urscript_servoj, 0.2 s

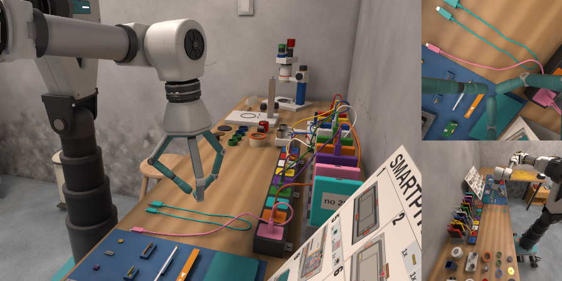R joints 89 68 -102 134 74 -79 70, 454 -269 82, 9 -1 -100, 100 -4 9, 12, tips 0 -12 167, 11 7 168, -11 6 168. Torso joints 377. Base. Camera 611 -766 409, -23 90 -36, 97 25 -1
servoj([1.5509, 1.1874, -1.7744, 2.3425, 1.2988, -1.3855, 1.2256])
rq_move(238)
set_thumb([0.000, -0.012, 0.167])
set_index([0.011, 0.007, 0.168])
set_middle([-0.011, 0.006, 0.168])
set_torso([0.377])
set_base([0.000, 0.000, 0.0000])

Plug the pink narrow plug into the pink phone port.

servoj([1.5755, 1.1758, -1.8030, 2.3067, 1.4968, -1.4409, 1.1530])
set_thumb([0.000, -0.013, 0.168])
